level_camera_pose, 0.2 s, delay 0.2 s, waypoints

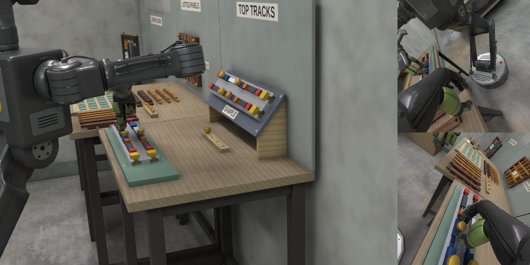R -288 450 1680, 1 100 -1, -14 1 99, 27, tips 15 26 124, 23 68 125, 6 68 125, -10 42 57, -22 42 52. L -556 450 1909, 0 100 0, -20 0 98, 30, tips 15 -24 124, 24 -69 125, 6 -70 125, -10 -40 66, -21 -39 60. Base. Camera 516, -2 28 96, 100 6 0
R428613670501600499486501599027t500500500i500500500m500500500r500500500l500500500 L361613727500600500480500598030t500500500i500500500m500500500r500500500l500500500 B500500500

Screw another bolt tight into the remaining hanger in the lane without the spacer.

R428612670500600500435500576028t500498500i500501500r500499505l501497506 Lt499500500r500499500
